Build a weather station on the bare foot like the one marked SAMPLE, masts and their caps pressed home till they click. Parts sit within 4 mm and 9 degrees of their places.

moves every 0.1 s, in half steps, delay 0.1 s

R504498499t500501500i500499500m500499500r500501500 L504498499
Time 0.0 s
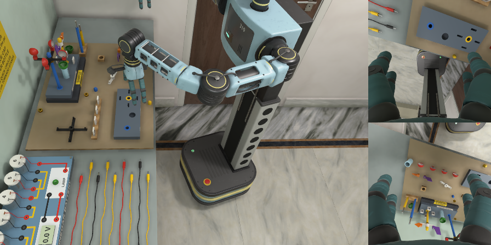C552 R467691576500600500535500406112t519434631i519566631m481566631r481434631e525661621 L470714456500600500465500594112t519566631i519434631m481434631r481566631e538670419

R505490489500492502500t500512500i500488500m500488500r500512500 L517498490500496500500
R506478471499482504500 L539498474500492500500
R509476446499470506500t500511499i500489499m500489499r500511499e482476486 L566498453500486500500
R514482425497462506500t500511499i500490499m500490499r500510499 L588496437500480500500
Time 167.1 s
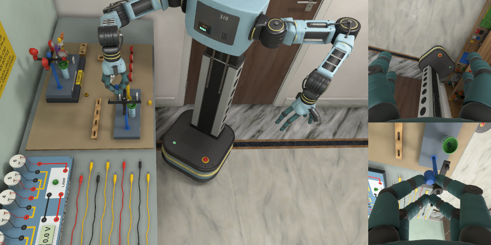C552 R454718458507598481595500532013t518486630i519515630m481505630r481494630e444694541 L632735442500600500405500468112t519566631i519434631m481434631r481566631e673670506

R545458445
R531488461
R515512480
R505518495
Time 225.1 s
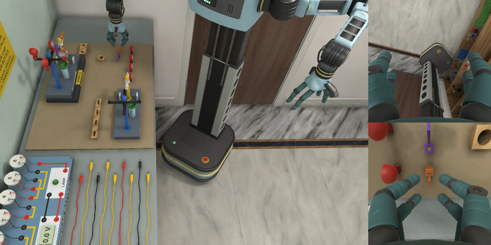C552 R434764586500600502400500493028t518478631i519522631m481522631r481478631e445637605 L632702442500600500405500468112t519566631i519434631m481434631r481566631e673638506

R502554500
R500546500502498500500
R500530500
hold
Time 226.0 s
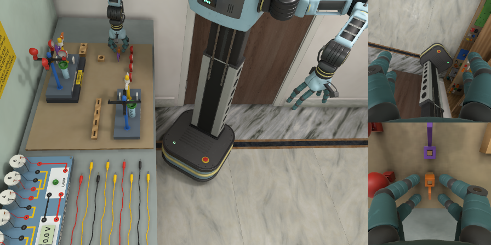C552 R434774586500600503400500493028t518478631i519522631m481522631r481478631e444646606 L632702442500600500405500468112t519566631i519434631m481434631r481566631e673638506

hold
Rt500506500i500496500m500495500r500505500
Rt500506500i500496500m500495500r500505500
Rt500506500i500496500m500495500r500505500
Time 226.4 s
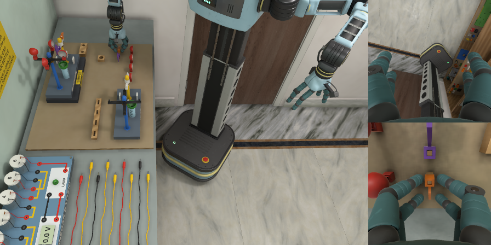C552 R434774586500600503400500493018t518484632i519518631m481517631r481483631e444646606 L632702442500600500405500468112t519566631i519434631m481434631r481566631e673638506

Rt500506500i500496500m500495500r500505500
Rt500501499i500496500m500495500r500505500
Ri500501500m500495500r500505500
Rm500495500r500505500
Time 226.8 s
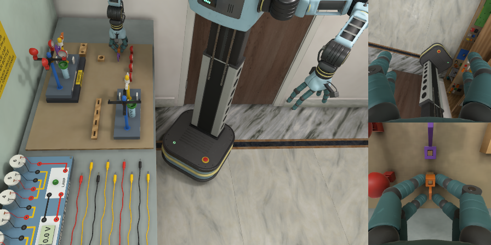C552 R435774586500600503400500493012t518487632i519515631m481511631r481488631e444646606 L632702442500600500405500468112t519566631i519434631m481434631r481566631e673638506

Rm500495500r500505500
Ri500499500m500499500
Rt500506498i500491497m500491496r500509496
Rt500512495i500482493m500483491r500516491
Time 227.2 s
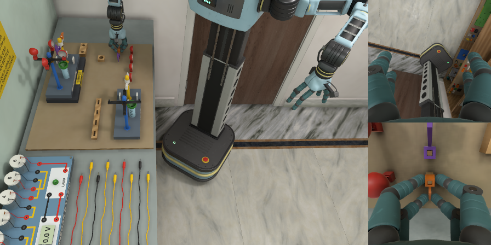C552 R434774586500600503400500493013t518487631i519516631m481509632r481492632e444646606 L632702442500600500405500468112t519566631i519434631m481434631r481566631e673638506

Rt500515493i500478490m500477487r500521487
R500492502
R500476502
R501458494r500520489
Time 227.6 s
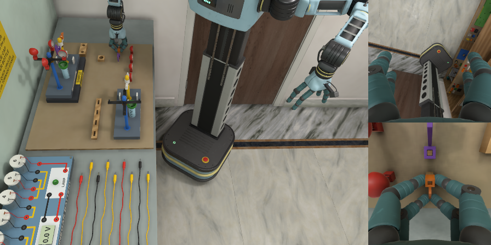C552 R434773586500600503400500493008t518489630i519513630m481507631r481493631e444646606 L632702442500600500405500468112t519566631i519434631m481434631r481566631e673638506

R505442481
R512434458
R521430431
R527432405502500500500
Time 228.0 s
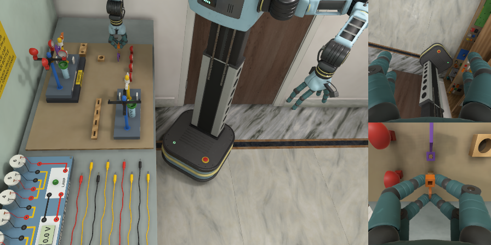C552 R435764582500600503400500493008t518489630i519513630m481508631r481493631e445638605 L632702442500600500405500468112t519566631i519434631m481434631r481566631e673638506

R531436391
R533438386502500500500
R533440384
R533440384502500500500
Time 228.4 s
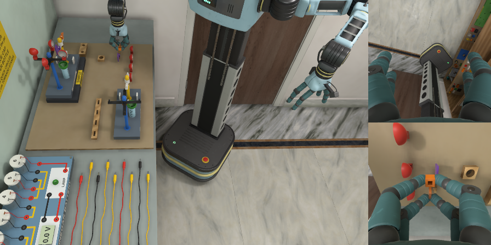C552 R440753564499600505400500493008t518489630i519513630m481508631r481493631e446635605 L632702442500600500405500468112t519566631i519434631m481434631r481566631e673638506

R532440383
R532442383
R533442384500500500500
R533440384502500502500
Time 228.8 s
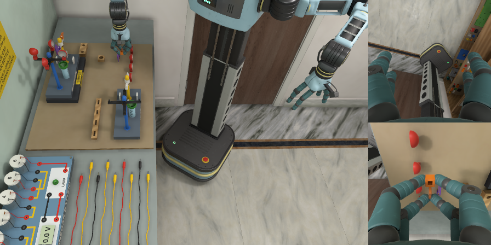C552 R446743544499600506400500493008t518489630i519513630m481508631r481493631e444642604 L632702442500600500405500468112t519566631i519434631m481434631r481566631e673638506

R533440384
R533442386
R531446391
R529458401e500592411
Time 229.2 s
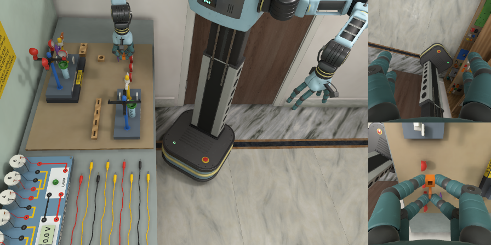C552 R451733525499600507400499493008t518489630i519513630m481508631r481493631e442661597 L632702442500600500405500468112t519566631i519434631m481434631r481566631e673638506

R526472414502500500500e502572411
R521494434
R513514460
R506522483
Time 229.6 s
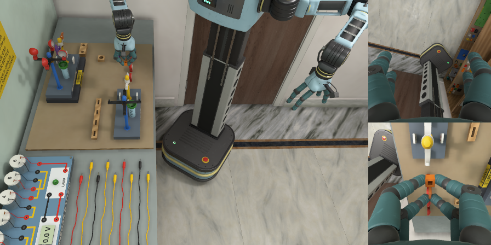C552 R455729511499600508400500493008t518489630i519513630m481508631r481493631e442675583 L632702442500600500405500468112t519566631i519434631m481434631r481566631e673638506

hold
R501508504
R501502504
hold
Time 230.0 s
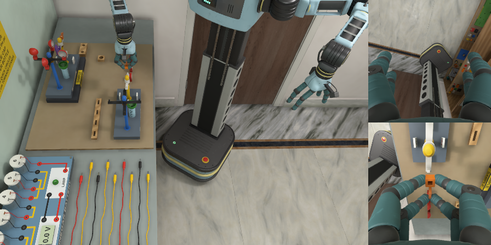C552 R456732510499600508400500493008t518489630i519513630m481508631r481493631e443677580 L632702442500600500405500468112t519566631i519434631m481434631r481566631e673638506

hold
R502514502498500502500
R505530503499502504500
R507538505
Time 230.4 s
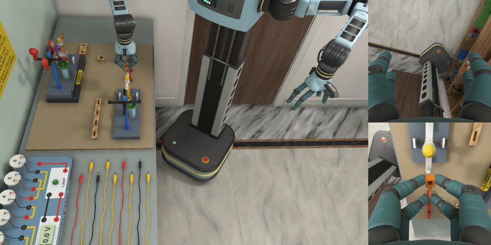C552 R456733509499600508400499493008t518489630i519513630m481508631r481493631e443677581 L632702442500600500405500468112t519566631i519434631m481434631r481566631e673638506

R505534505498504502500
R503522504
hold
hold
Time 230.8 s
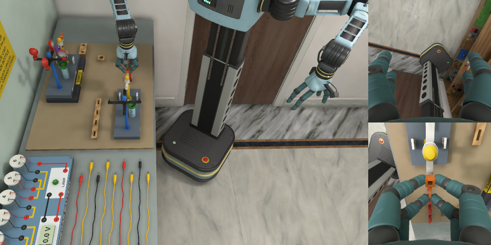C552 R456738510497600507400498495008t518489630i519513630m481508631r481493631e444679581 L632702442500600500405500468112t519566631i519434631m481434631r481566631e673638506

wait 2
R501498504t500513495m500478487
hold
R501502504
R501504506
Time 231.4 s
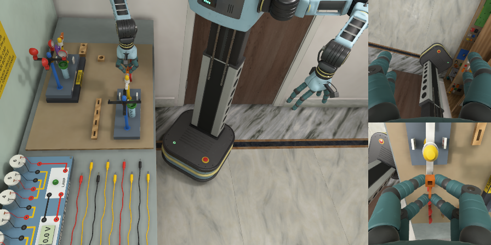C552 R457738510497600507400498495008t518489631i519513630m481507631r481493631e444679581 L632702442500600500405500468112t519566631i519434631m481434631r481566631e673638506

R501506506502500500500
R501506504
hold
R500504502
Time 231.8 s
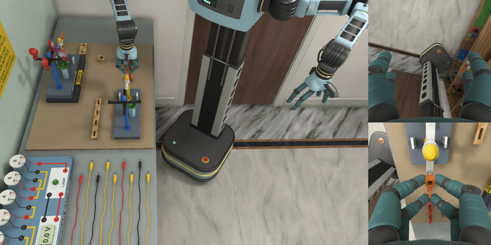C552 R457739510497600508400498495008t518489631i519513630m481507631r481493631e444679581 L632702442500600500405500468112t519566631i519434631m481434631r481566631e673638506

hold
R500502502
R500502502
R500504502
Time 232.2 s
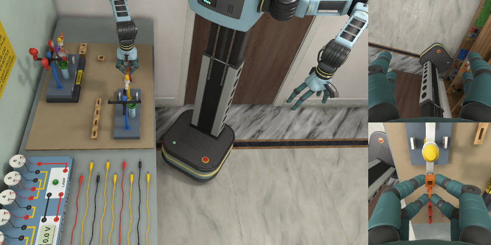C552 R457740510497600508400498495008t518489631i519513630m481507631r481493631e444680581 L632702442500600500405500468112t519566631i519434631m481434631r481566631e673638506

R500506502
R500506502
hold
hold
